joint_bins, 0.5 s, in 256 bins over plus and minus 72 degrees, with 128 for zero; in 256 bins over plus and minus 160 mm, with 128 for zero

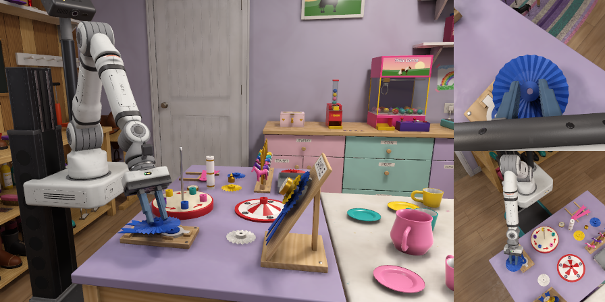R joints 43 30 113 -92 2 -85, 512 -427 85, 42 -44 -79, -72 -69 0, 25. Torso joints 396. Camera 813 -1141 415, -17 96 -22, 98 17 -1

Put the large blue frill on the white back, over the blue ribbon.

114 125 129 163 148 122 50 128
